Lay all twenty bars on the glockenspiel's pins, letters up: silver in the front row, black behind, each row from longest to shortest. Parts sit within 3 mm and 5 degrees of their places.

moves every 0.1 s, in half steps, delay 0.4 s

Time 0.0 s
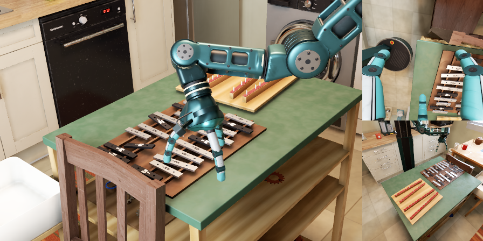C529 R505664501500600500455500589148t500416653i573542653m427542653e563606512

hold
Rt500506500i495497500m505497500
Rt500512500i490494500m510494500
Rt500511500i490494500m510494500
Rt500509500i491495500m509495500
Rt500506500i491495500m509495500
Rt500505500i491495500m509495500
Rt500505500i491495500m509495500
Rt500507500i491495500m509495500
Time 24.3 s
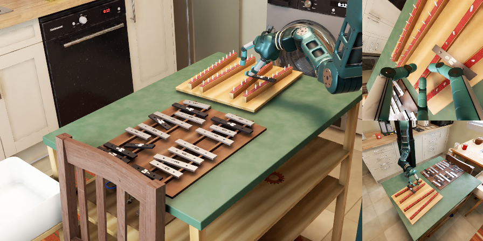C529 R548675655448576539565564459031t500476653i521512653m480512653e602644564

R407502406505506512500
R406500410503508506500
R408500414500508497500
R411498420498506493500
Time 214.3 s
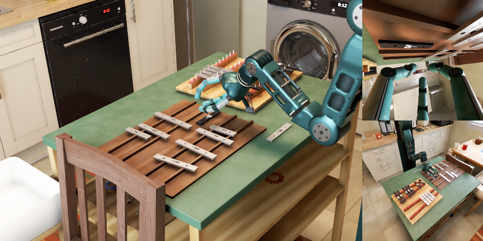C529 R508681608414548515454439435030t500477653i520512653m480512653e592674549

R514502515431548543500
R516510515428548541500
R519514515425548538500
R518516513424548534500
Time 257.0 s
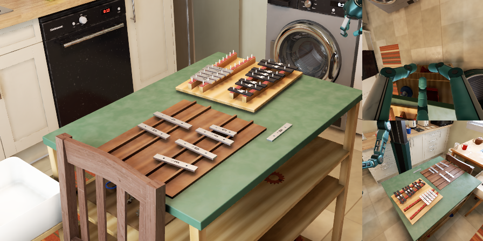C529 R655669723496593537515537408030t500477653i520512653m480511653e656645624

B502500516
B503500515
B503500514
B502500512
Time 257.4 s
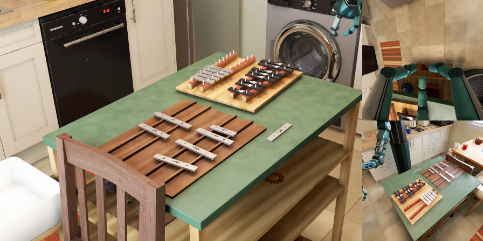C529 R644669724494593536520537409030t500477653i520512653m480511653e652645625

B502500511
B502500510
B501500508
B501500506
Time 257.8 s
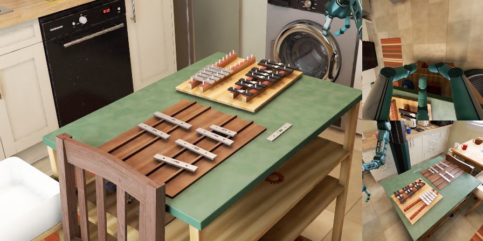C529 R636669725492593536524537410030t500477653i520512653m480511653e648645626

B501500505
B501500504
hold
hold
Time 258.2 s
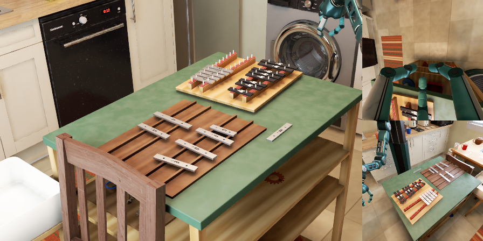C529 R631669725491593536527537411030t500477653i520512653m480511653e646645627

hold
B500500501
B500500502
B500500503
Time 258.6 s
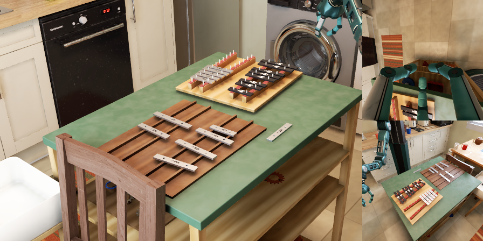C529 R629669725491593536528537411030t500477653i520512653m480511653e645645627

B500500503
B501500504
B501500504
B501500505
B501500505
